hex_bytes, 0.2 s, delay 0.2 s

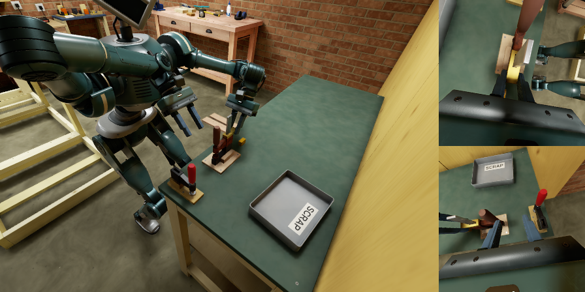R -63 382 517, 52 74 -42, -62 -1 -79, 44. L 73 456 620, -27 90 -34, -78 0 62, 22. Base. Camera 568, 3 66 75, 100 -4 0

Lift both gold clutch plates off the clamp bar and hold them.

8008008008008008009898407FF776800800800FF8800800800
